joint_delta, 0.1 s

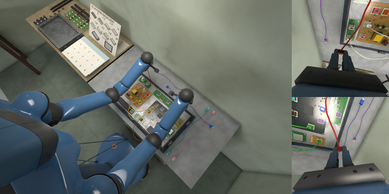R joints -5 42 83 1 -112 67, 679 -157 203, 22 3 -97, 85 48 21, 17. L joints -5 47 71 -18 -110 84, 698 225 200, 15 28 -95, -99 7 -13, 17. Torso joints 648. Base. Camera 281 -269 1155, 24 31 -92, 71 -71 -6

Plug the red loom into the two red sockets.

R524467556614498566483 L550460592647491490483 B500500500
